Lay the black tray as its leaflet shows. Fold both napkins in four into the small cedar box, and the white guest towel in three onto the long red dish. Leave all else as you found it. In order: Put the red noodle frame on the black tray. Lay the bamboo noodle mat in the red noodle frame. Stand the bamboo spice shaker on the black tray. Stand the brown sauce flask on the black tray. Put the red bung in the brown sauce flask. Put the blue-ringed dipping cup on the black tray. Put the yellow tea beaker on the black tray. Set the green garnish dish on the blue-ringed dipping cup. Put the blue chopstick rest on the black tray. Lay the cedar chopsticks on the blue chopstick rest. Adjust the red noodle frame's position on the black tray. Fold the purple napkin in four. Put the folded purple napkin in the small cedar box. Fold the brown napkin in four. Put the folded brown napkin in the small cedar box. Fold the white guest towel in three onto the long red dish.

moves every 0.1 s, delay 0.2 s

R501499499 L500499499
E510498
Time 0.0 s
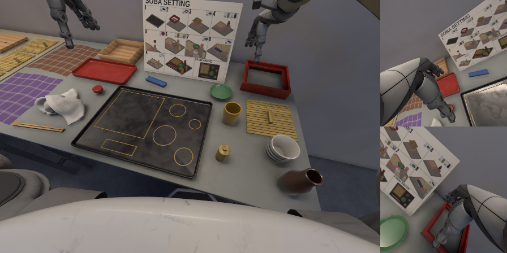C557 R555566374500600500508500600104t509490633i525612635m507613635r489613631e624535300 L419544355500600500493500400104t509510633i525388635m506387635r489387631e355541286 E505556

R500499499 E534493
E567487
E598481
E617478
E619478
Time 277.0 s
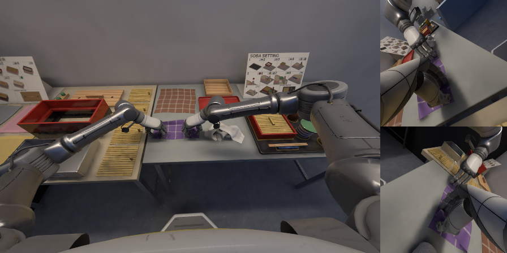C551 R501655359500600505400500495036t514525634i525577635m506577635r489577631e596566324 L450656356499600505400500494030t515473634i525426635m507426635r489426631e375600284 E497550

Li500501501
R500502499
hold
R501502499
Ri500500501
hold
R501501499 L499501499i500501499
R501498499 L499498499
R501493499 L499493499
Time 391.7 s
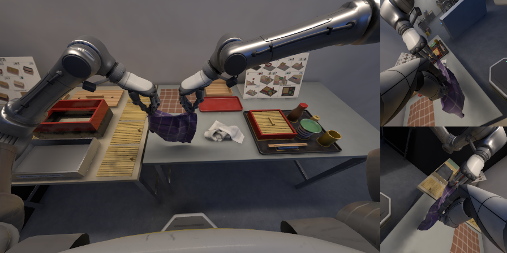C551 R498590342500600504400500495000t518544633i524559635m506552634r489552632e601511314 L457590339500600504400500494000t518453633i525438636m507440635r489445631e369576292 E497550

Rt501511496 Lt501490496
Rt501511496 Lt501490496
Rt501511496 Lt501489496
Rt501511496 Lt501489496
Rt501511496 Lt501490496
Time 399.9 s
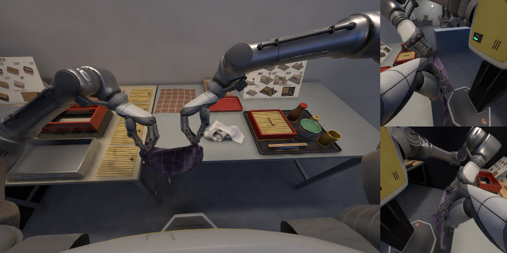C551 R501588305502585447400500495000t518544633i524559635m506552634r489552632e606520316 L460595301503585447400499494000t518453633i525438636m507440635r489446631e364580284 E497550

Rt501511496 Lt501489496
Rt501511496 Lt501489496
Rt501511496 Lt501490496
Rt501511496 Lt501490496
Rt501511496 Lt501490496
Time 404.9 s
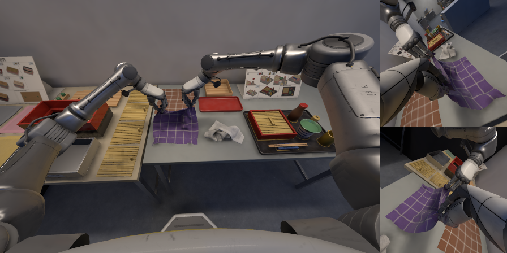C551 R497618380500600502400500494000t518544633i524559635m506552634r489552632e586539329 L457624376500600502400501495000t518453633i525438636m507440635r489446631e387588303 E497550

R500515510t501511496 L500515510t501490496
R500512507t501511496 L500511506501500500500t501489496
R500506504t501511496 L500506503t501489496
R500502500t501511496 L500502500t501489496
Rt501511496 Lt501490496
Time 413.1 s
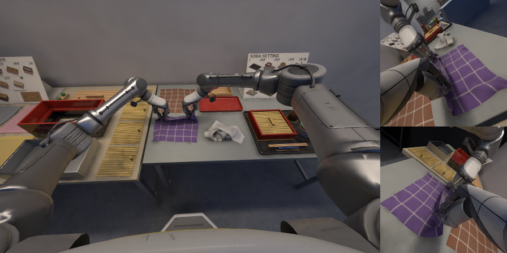C551 R497642384500600500400500495000t518544633i524559635m506552634r489552632e579557331 L456645382499600500400499495000t518453633i525439636m506442636r489447631e395595304 E497550

R501503479t501511496 L501502482t501487495
R501504479t501511496 L501503481t501487495
R501505479t501511496 L500504481t501487495
R501506480t501511496 L500504482t501487495
R500507480t501511496 L500505483t501487495
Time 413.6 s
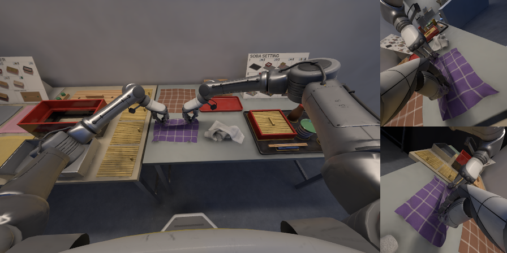C551 R497644374500600500400500495000t518544633i524559635m506552634r489552632e584553330 L456646372500600500400500495000t518453633i525439636m506442636r489447631e389599297 E497550

R500508481t501511496e500497500 L500505483t501487495
R500507482t501511496 L500506483t501487495
R500507484t501511496 L500505485t501487495
R500506486t501511496 L500505488t501487495
R501504490t501511496 L501503491t501487495
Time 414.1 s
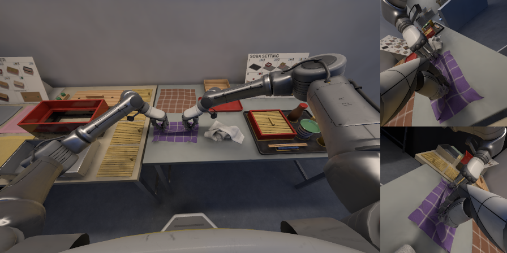C551 R497648364500600500400500495000t518544633i524559635m506552634r489552632e586551329 L456650363500600500400500495000t518453633i525439636m506442636r489447631e384603291 E497550

R501502494t501511496 L501501494499500500500t501487495
Rt501511496 Lt501487495
R500499498t501511496 Lt501487495
Rt501511496 Lt501487495
Rt501511496 Lt501487495
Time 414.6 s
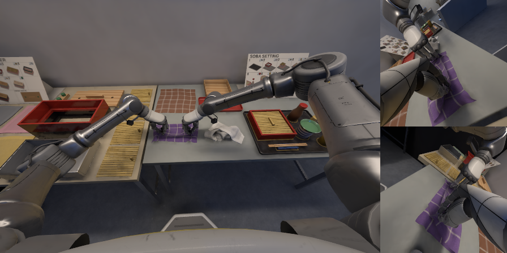C551 R497651360500600500400500495000t518544633i524559635m506552634r489552632e586550330 L456651360500600499400500495000t518453633i525439636m506442636r489447631e383604289 E497550

R500500498t501511496 L500500498t501487495
R500501497t501511496 L500501497t501487495
R500503495t501511496 L500502496501500500500t501487495
R500504493t501511496 L500503495t501487495
R500505492t501511496 L500504494t501487495
R500506492t501511496 L499505494t501487495
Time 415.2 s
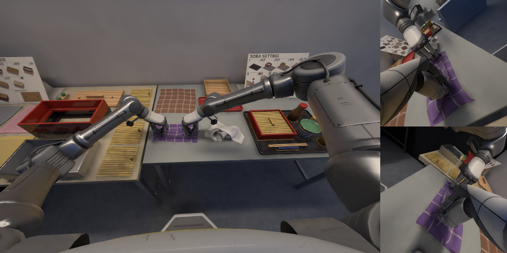C551 R497652358500600500400500495000t518544633i524559635m506552634r489552632e586550329 L455653359500600500400500495000t518453633i525439636m506442636r489447631e383605288 E497550

R500505493t501511496 L499504495t501487495
R500503494t501511496 L500502496t501487495
R500501496t501511496 Lt501487495
Rt501511496 L500500499t501487495
Rt501511496 Lt501487495
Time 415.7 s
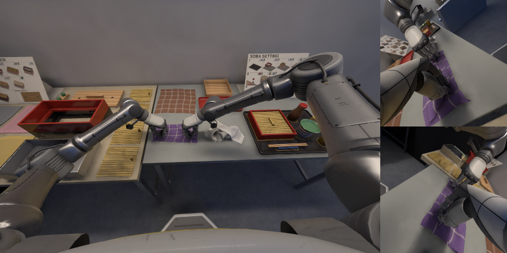C551 R497655356500600500400500495000t518544633i524559635m506552633r489552632e585551330 L455655357500600500400500495000t518453633i525439636m506442636r489447631e382606286 E497550

Rt501511496 Lt501487495
Rt501511496i499492497 Lt501488495
R501500498t500506498i499496499m500504501r500504500 L500499499501500499500t500493497i499507497m500501498r500496501
Rt498493500i500507500m501511501r500513501 L500500498t498508500i500495499m500490500r500490500
R502501498501500501500t497480501i500517500m501524503r500523501 L499500498500500498500t496521501i500484500m500485500r500480500
R502501498501500502500t496478501i500519500m500518501r500517500 L499500499t496525501i500481500m500481500r500477500
R502501498500500502500i500513500m500520500r500509499 L499500499500500498500t497517501i500487500m500487500r500484500
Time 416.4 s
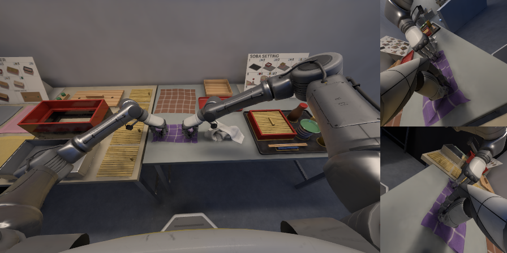C551 R497655356500600500400500495000t518544633i524561635m506556634r489558632e585551330 L455655356501600501400501495000t518454633i525439635m506440635r489443632e381606285 E497550

R503501498m500510500r500507499 L499500498t499507500
R504500498500500501500m500504500 L498500498501499499500r500498500
R504499498r500504500 L497500498
R504499498500500501500 L496500498500500499500
R504499498 L495499498
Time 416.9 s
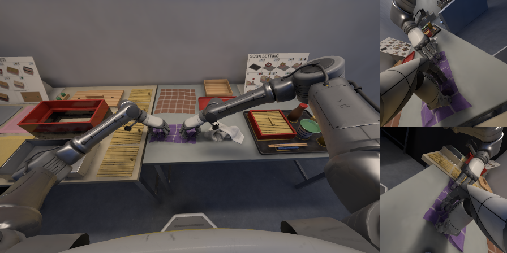C551 R498656355497600500400497494042t514522634i525580635m507581635r489579631e588553329 L454656356504600501400504494041t514478634i525420635m506421635r489420631e381607283 E497550

R505499498 L495499498
R505499498 L496499498
R505500497500500501500 L497499498
R505500497 L497499498500500499500
L498499498
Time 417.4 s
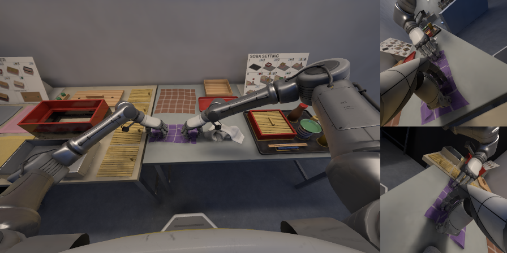C551 R501656355496600500400496494042t514522634i525580635m506580635r489580632e591553328 L452656356505600501400505494042t514478634i525420635m506421635r489420631e379607282 E497550

R501499498
hold
hold
R500496499 L500496499
R500492499e498496501 L500493499500500501500
R500488499500500499500 L500489499
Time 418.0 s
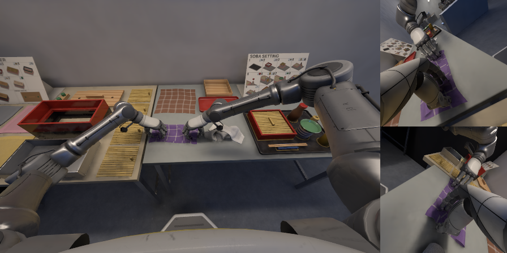C551 R502656355495600500400495494042t514522634i525580635m506580635r489580632e592554327 L451656355506600501400506494042t514478634i525420635m506421635r489420631e378607281 E497550

R499485500 L500487499500500501500
R498484502500500499500 L502485499500500502500
R497483506501500499500 L504483499501501502500
R496484509500500498500 L506484498502500502500
R494485510500500498500 L508485496502500502500
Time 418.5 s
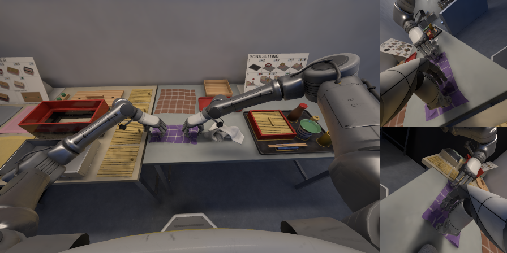C551 R502650356496600500400496494042t514522634i525580635m506580635r489580632e592550327 L451651355504600501400504494042t514478634i525420635m506421635r489420631e377604283 E497550

R494487509 L508486496502500502500
R495488508500500499500 L507487497502500501500
R497491506 L506489498
R498493504500500499500 L504492498501500501500
R499496502
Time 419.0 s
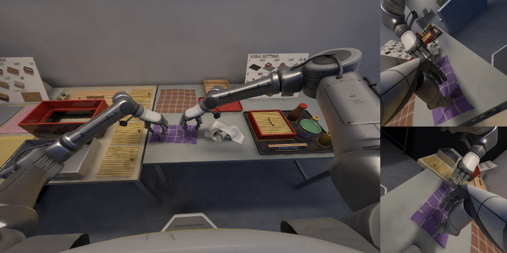C551 R499643361499600500400499494042t514522634i525580635m506580635r489580632e590547328 L454643354500600504400500494042t514478634i525420635m506421635r489420631e377602284 E497550

hold
hold
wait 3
R501500499
hold
hold
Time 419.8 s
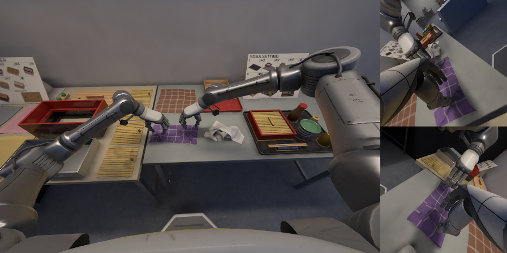C551 R498641363500600500400500494042t514522634i525580635m506580635r489580632e589546329 L455641354499600505400500494042t514478634i525420635m506421635r489420631e377601285 E497550

hold
R499499501 L502500498
R497500505501501500500e493501502 L505501498501501499500
R495501509501502501500 L507502497501502499500e502501503
R493501512500502501500 L508502496501502499500
R492501514500502500500 L509503495502502500500
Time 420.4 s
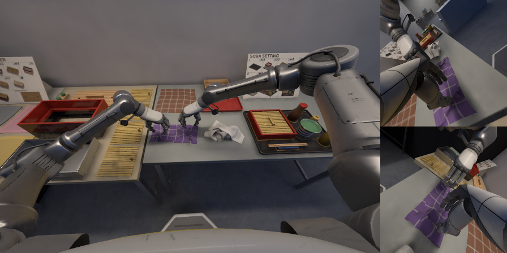C551 R497641365500600500400500495042t514522634i525580635m506580635r489580632e587545329 L456641354500600506400501496042t514478634i525420635m506421635r489420631e377601285 E497550

R492503515500502500500 L510505494502502500500
R490502515501502501500 L511504495501502499500
R488504513501502501500 L511504496501502499500
R485504509500502501500 L511504497501502499500
R483505505499502501500 L512505497501502499500
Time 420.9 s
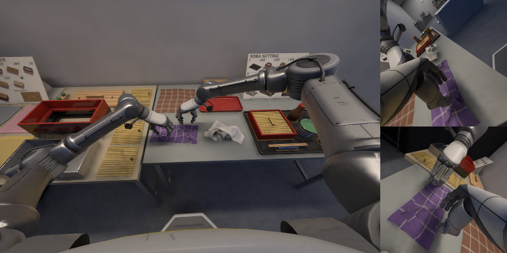C551 R492643373499600500400499499042t514522634i525580635m506580635r489580632e582551331 L461644352502600508400502499042t514478634i525420635m506421635r489420631e378603285 E497550

R482506502500502501500 L511505498501502499500
R482506500500502501500 L511505498501502499500
R482506499500502501500e481507503 L511505498
R481506498499502501500e481506502 L511505498501501499500
R483505499 L510504499501502499500
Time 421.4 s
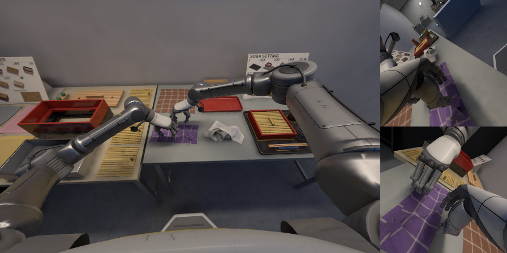C551 R482647375497600498400497503042t514522634i525580635m506580635r489580632e573556332 L467647351504599510400503503042t514478634i525420635m506421635r489420631e382606286 E497550

R486504499500501501500 L509504499
R489503499500501501500 L508503499
R493502499 L506502498500501500500
R496501498
L501499499
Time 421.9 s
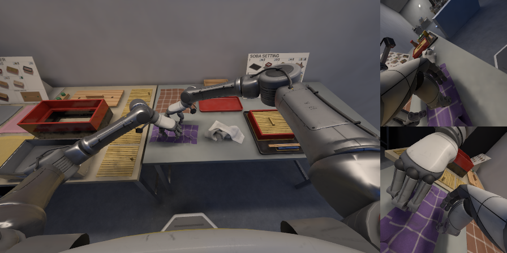C551 R474650375496600497400496505042t514522634i525580635m506580635r489580632e565559333 L472650351505599510400504505042t514478634i525420635m506421635r489420631e385608287 E497550

hold
R501498499
hold
hold
hold
R501498499
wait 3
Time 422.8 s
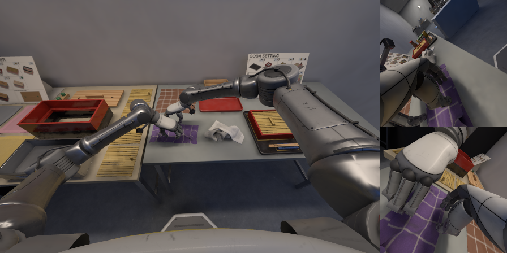C551 R473650376496600497400496505042t514522634i525580635m506580635r489580632e564559333 L472650351505599510400504506042t514478634i525420635m506421635r489420631e386608287 E497550

R501501499 L501500499
R501503498 L501502499501500500500
R500505498 L501505498
R500507499 L501507497502500501500
R501508499500501500500 L501508497502499501500
R501507498 L501507498502499501500
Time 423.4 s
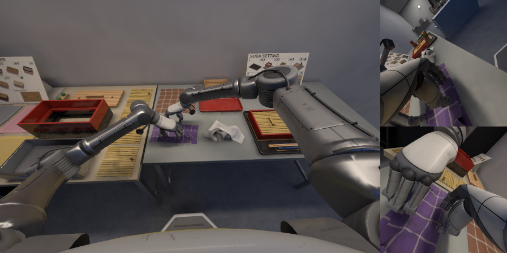C551 R473651376496600497400496505042t514522634i525580635m506580635r489580632e564560333 L472651351505599511400504506042t514478634i525420635m506421635r489420631e386609286 E497550

R500505498500500500500 L501505498
R500503499 L501503498501500501500
R501501499
L501500499
hold
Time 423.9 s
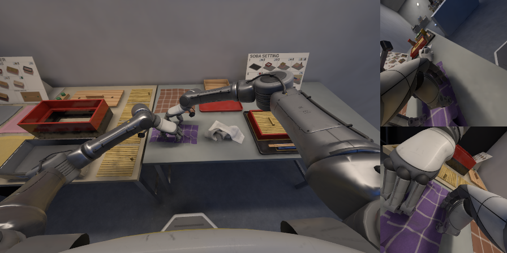C551 R473655376496600497400496505042t514522634i525580635m506580635r489580632e563564333 L472655350503599514400502505042t514478634i525420635m506421635r489420631e386611285 E497550

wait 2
R500500498 L500500499
R500502498 L500502499
R501503498 L501503500
R501503499 L501503500
R501504499 L501503500
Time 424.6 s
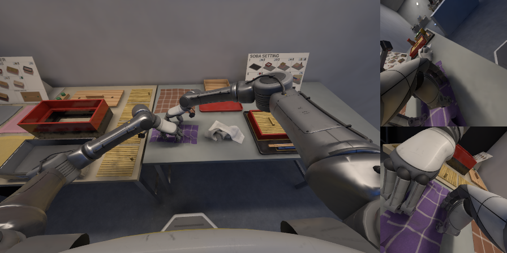C551 R473656376496600497400496505042t514522634i525580635m506580635r489580632e563564333 L472656350503599514400502505042t514478634i525420635m506421635r489420631e386611285 E497550

hold
L500504500
hold
Li500499501
Rt500499501
Rt500500501i500499500m500499500r500498500 Lt500498500i500500501m500501500r500502500
R499503499t501504500i500495500m500495500r500494500 L499503500t501495500i500503500m500505500r500506500
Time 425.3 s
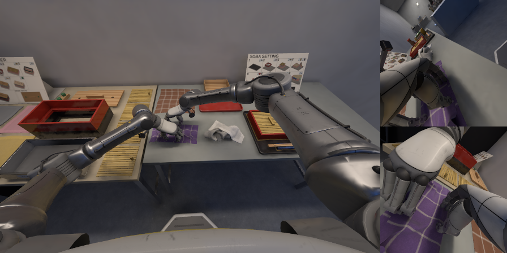C551 R473656376497600497400497506041t514522634i525580635m506580635r489580632e562565334 L472656351503599514400503505042t514479634i525421635m506421635r489420631e386611286 E497550

R498503499t501507500i500492500m500492500r500491500 L497503500t501491500i500507500m500508500r500509500
R497503499t502511500i500490500m500490500r500490500 L496504500t502490500i500510500m500510500r500510500
R497503498t502511500i500490500m500490500r500490500 L496504499t502489500i500513500m500511500r500510500
R497502497t502511500i500490500m500490500r500494500 L495503499t502490500i500514499m500510500r500506500
R497502498t501509500i500495500m500495500r500494500 L495504500t501493500i500507499m500505500r500506500
R496503498t501504500i500496500m500495500 L495504500t500497500i500505500m500503500
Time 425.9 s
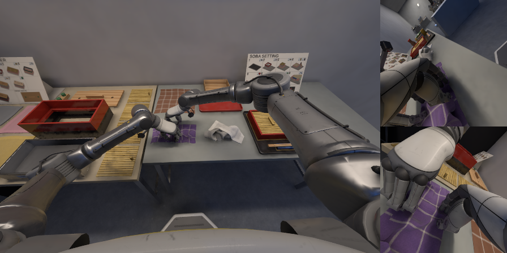C551 R472656376497600497400497506021t515531634i525568635m506569635r489567632e561565333 L472656351504599514400503505021t516467634i525428636m506432635r489433632e385611285 E497550

R497503498t500500499i500499500m500499500 L495503499t500497499i500503499m500502499r500504500
R497503498t501512496i499493498m500496499r500495500 L496503499t501486495i499510497m500505498r500505500
R497503498t502523491i498487495m500494497 L496503500t503475489i498515494m500508496r500505500
R497502499t503529487i498484493m500492496 L496502500t502476489i498514495m500508497
R498501499t502524489i498486494 L496502500t502477490i498513495
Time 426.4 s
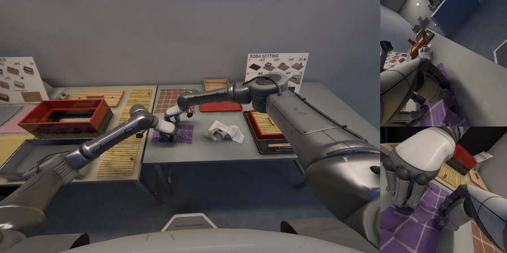C551 R470656376496600497400496505006t517539633i524561635m506561635r489560632e560566333 L470656351503599514400503505002t517458633i524440634m506440634r489440632e384611284 E497550

R497502498t502523490m499494498 L496503499t502479491
R497503498t502522491i497487495r500499500 L496503499t502481493i498511496m499507498r500501500
Rt502519492i497488495m499494498 Lt501485495i498509497m499505498r500502500
Rt501516494i498489496m500495498r500498500 Lt501489496i498507497m500505498
Rt501513496i498491497m500496499 Lt500492497i499506498m500504499
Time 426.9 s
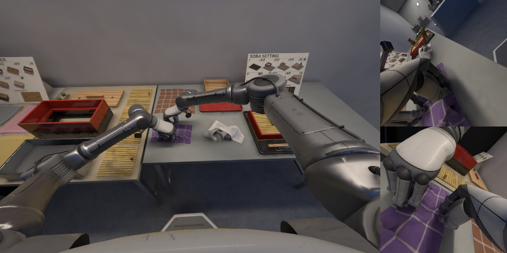C551 R469657376496600497400496506000t518544632i525559635m506560634r489557632e559566333 L468656351503599514400503505000t517457633i525441635m507440635r489444632e383610284 E497550

Rt500510497i499493497m500497499 L499504500t500495498i500504499m500503499
Rt500508498i499494498 Lt500496499i500503499
Rt500505499i499495499m500498500 Lt500497500i500502500m500502500
Rt500503499i499496499m500499500 Lt500498500
Rt500502500i499497499 Li500501500m500501500
Ri500496499r500499500 Lt500497499i500502499m500502499r500501499
Rt500508498i499494498m500498499 Lt501492498i499504499m500503499
Rt501511496i499492497m500496499 Lt501487496i499507498m500505499r500501500
Rt501512496i498491497 Lt501487495m500505498
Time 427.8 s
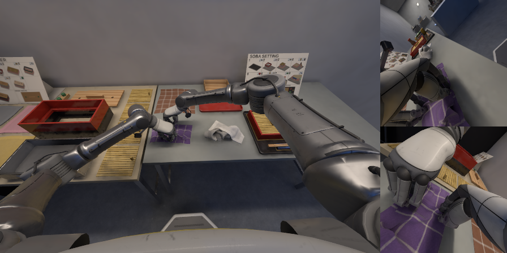C551 R468656376496600497400496506000t517543634i525559636m506560635r489554632e558566333 L468656351503599514400503505001t517458634i525441635m507441635r489446631e383610284 E497550

Rt501511496 Lt501487495i499508497r500501500
Rt501512496m500496498 Lt501487495
Rt501512496r500499500 Lt501487495r500501500
Rt501512496 Lt501486495
Rt501512496 Lt501486495
Rt501512496 Lt501486495
Rt501512496 Lt501486495
Rt501512496 Lt501486495
R501502499t501512496 L499502499t501486495
R501500499t501512496 L499500499t501486495
R501497499t501512496 L500497499t501486495
R501493498t501512496 L500494499t501486495
R500490498t501512496 L501490499t501489497i498506498m499504499
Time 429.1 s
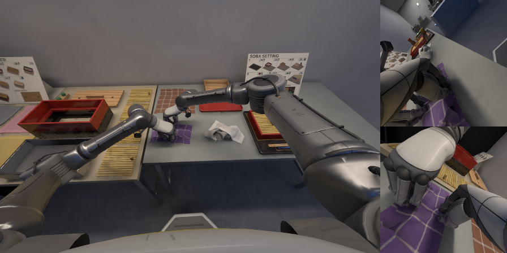C551 R468656376496600497400496505000t517543634i525559636m506559635r489553632e559566333 L468656351503599514400502505000t517458634i525442635m507442635r489446632e383610284 E497550

R501488498t501512496 L501488499t500493498i499504499m499503499
R501488498t501512496m500495499 L501489499t500494499i499503499
R501489499t501512496 L501490499t500494498
R501490499t501512495m500495498 L501490499t500494498
R501490498t501513496i499490497r500499500 L501491499
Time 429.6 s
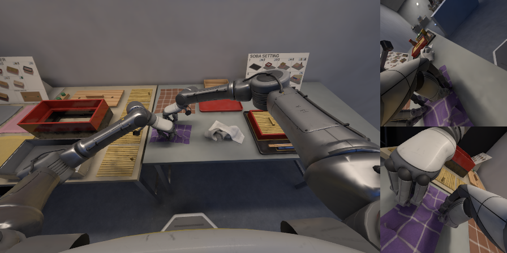C551 R469651376496600497400496505000t517543634i524559636m507559635r489553632e560562333 L468651351503599514400502505001t517459634i525442635m506442635r489447632e383608284 E497550

R501492498t501513496 L501493499t500494498
R501494499t501513495 L501494499t500494498
Rt501514495m499495498 Lt500494498
Rt501514495r500499500 Lt500494498
Rt501514495i498491496 Lt500494498
